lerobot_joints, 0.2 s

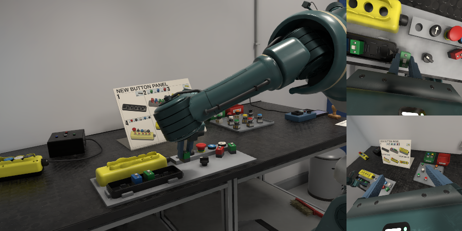R joints 23 72 13 137 -102 70 26, 428 -273 435, 82 35 -44, 39 -92 -1, 110. L joints 46 59 -62 113 -125 75 42, 453 261 82, 29 -5 -96, -16 -99 0, 23. Torso joints 439. Base. Camera -307 857 459, 78 -58 -24, -60 -79 -7
{"right_j1.pos": 23.3, "right_j2.pos": 72.4, "right_j3.pos": 13.4, "right_j4.pos": 136.6, "right_j5.pos": -102.0, "right_j6.pos": 69.9, "right_j7.pos": 26.2, "right_grip.pos": 100, "left_j1.pos": 46.0, "left_j2.pos": 58.9, "left_j3.pos": -62.1, "left_j4.pos": 113.0, "left_j5.pos": -125.1, "left_j6.pos": 74.9, "left_j7.pos": 41.6, "left_grip.pos": 21, "t1.pos": 439.3, "forward.pos": 0.0, "left.pos": 0.0, "turn_left.pos": 0.0}

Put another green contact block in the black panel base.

{"right_j1.pos": 23.3, "right_j2.pos": 72.5, "right_j3.pos": 13.4, "right_j4.pos": 136.5, "right_j5.pos": -102.0, "right_j6.pos": 69.9, "right_j7.pos": 26.2, "right_grip.pos": 100, "left_j1.pos": 44.7, "left_j2.pos": 63.9, "left_j3.pos": -60.6, "left_j4.pos": 108.8, "left_j5.pos": -121.0, "left_j6.pos": 69.9, "left_j7.pos": 34.1, "left_grip.pos": 11, "t1.pos": 439.2, "forward.pos": 0.1, "left.pos": 0.0, "turn_left.pos": 0.0}
